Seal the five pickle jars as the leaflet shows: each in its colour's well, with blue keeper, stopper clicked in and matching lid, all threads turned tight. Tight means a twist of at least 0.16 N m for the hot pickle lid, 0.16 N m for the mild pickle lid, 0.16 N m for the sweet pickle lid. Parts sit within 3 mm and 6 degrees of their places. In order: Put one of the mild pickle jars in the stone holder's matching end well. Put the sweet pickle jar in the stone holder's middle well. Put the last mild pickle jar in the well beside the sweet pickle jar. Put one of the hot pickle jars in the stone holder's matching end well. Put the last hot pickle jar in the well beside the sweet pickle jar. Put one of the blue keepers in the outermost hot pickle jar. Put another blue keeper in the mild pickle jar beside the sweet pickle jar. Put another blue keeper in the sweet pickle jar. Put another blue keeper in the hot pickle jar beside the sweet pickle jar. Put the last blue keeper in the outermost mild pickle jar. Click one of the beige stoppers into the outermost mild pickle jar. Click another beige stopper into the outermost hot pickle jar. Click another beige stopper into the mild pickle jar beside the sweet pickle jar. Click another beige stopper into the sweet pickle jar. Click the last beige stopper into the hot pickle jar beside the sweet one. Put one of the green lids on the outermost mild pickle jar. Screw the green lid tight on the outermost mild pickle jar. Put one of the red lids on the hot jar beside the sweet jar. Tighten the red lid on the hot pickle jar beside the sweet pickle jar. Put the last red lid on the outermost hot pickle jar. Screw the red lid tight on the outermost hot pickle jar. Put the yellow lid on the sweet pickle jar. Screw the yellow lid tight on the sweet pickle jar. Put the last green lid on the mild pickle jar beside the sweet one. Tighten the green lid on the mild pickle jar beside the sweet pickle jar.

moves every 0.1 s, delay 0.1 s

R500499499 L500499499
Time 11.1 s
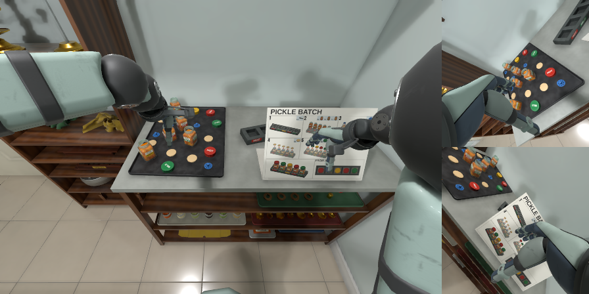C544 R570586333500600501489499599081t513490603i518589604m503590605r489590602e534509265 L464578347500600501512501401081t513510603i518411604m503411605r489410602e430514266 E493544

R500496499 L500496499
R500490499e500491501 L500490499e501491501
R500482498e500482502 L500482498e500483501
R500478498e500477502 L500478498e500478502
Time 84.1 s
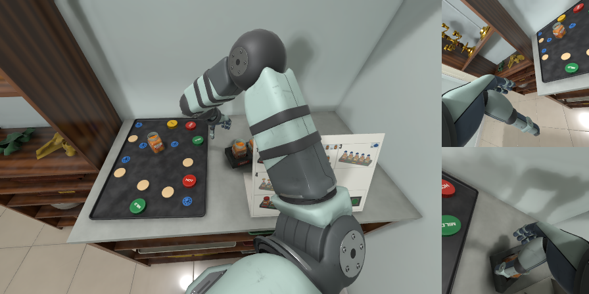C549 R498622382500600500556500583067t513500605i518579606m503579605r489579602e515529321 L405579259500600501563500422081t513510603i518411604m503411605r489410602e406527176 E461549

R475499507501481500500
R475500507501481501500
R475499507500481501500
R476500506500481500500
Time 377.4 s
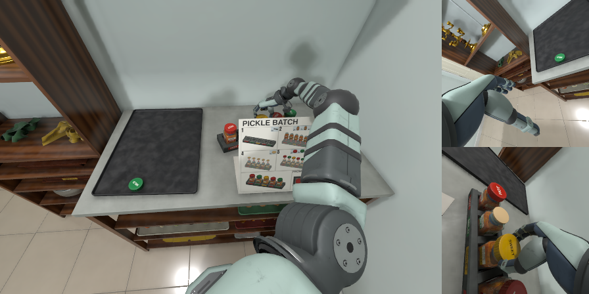C549 R551629411500600500411500545049t513508604i520570605m505569605r492536547e569561334 L405579259500600500563500422081t513510603i518411604m503411605r489410602e405527176 E461549

R500503498
R500502498500502500500
R499500499500513500500
R498499499500526500500
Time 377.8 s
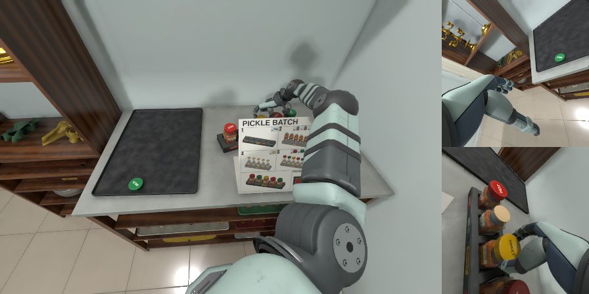C549 R551630411500600500412500547049t512508604i520570605m505569605r492536547e569561334 L405579259500600500563500422081t513510603i518411604m503411605r489410602e405527176 E461549

R499499499500538500500
R500499499500546499500
R500499499500549499500
R500499499500551499500
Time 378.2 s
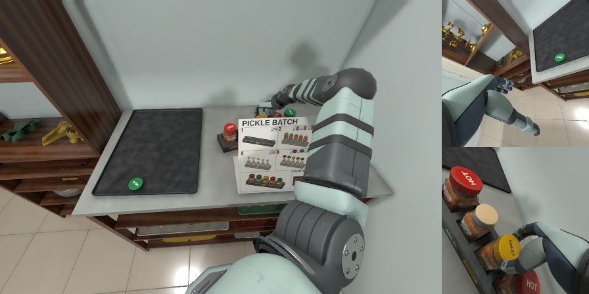C549 R551630412500600500450500587049t512508604i520570605m505569605r492536547e567547331 L405579259500600500563500422081t513510603i518411604m503411605r489410602e405527176 E461549

R500498499500551500500
R500498499500551500500
R500498499500550499500
R499498500500550499500
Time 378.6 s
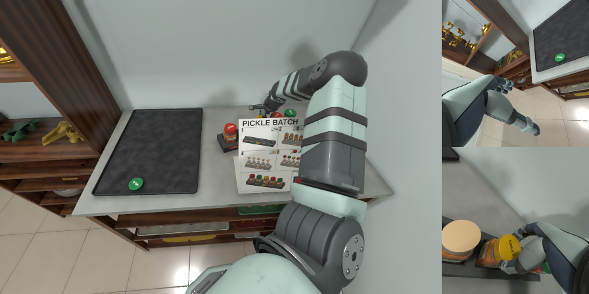C549 R551630412499600500520501598049t512508604i520570605m505569605r492536547e557539330 L405579259500600500563500422081t513510603i518411604m503411605r489410602e405527176 E461549

R499498500500551499500
R499498499500550499500
R499498499500544499500
R499498499500535500500
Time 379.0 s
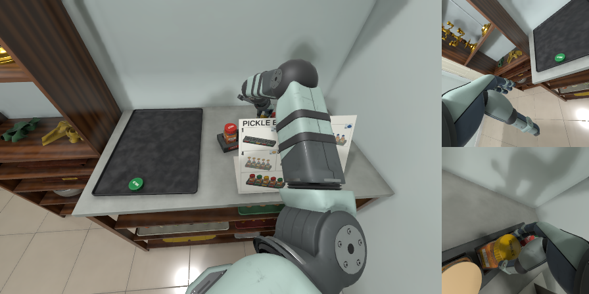C549 R552630412500600500578500562049t511508604i520570605m505569605r492536547e540545336 L405579259500600500563500422081t513510603i518411604m503411605r489410602e405527176 E461549

R499498499501521500500
hold
R500498499500502500500t504519498
hold
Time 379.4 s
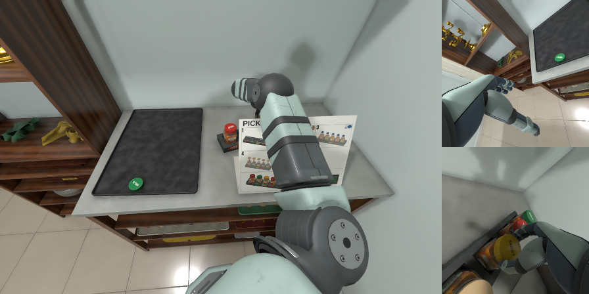C549 R551630412500600500591500541049t511508604i520570605m505569606r492536547e531553338 L405579259500600500563500422081t513510603i518411604m503411605r489410602e405527176 E461549

hold
R499499499t503514499i500494500m500493499
Rt501505500i500498500m500498500
Rt500499500i500501500m500501500
hold
Rt500499500
R500498499500498500500t500499500i500501500m500501500
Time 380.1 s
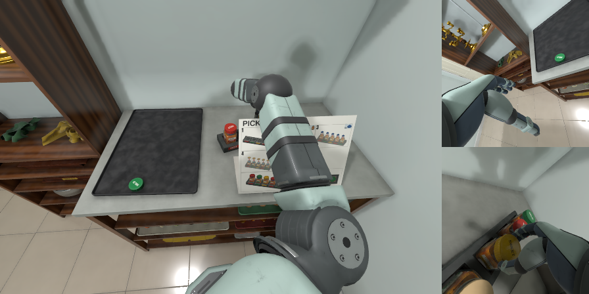C549 R551630412500600500592500540052t511506604i520571605m505571606r492536547e530554338 L405579259500600501563500422081t513510603i518411604m503411605r489410602e405527176 E461549

R501498499500487500500t500497500i500503500m500503500
R501499498500474500500t501494500i500507500m500507500r500499502
R501499497500463500500t501494500m500508499r500499504
R501498497500455501500t501496500m500505500r500498505
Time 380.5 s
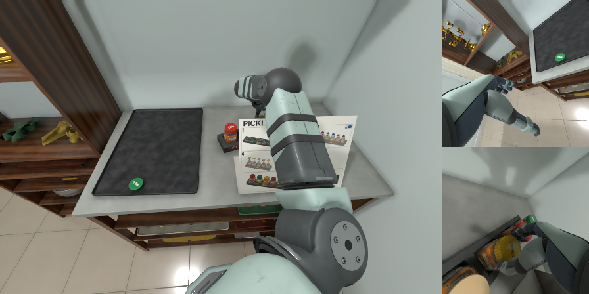C549 R552630412500600500583500556058t511503604i520575605m505574606r492536548e536548337 L405579259500600500563500422081t513510603i518411604m503411605r489410602e405527176 E461549

R500499498501452501500r500499505
R499499499501452501500r500499504
R499500499500452500500m500499500r500500503
R500499499500451500500
